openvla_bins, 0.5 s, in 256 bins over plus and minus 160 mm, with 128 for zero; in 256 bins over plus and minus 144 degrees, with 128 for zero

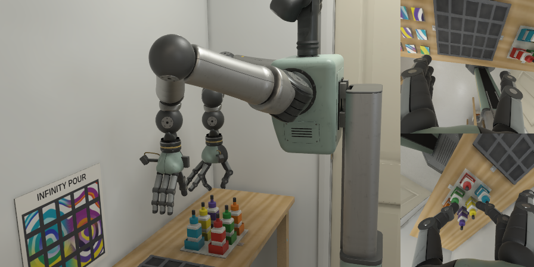R 56 181 1586, 5 98 20, -96 10 -27, 32, tips 0 -26 145, 23 98 133, 0 24 147, -23 103 129. L -77 191 1310, 4 98 20, 37 -20 91, 126, tips 0 76 145, 23 -74 147, 0 -74 147, -23 -74 147. Base. Camera 1575, -4 -98 -20

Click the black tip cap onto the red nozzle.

done
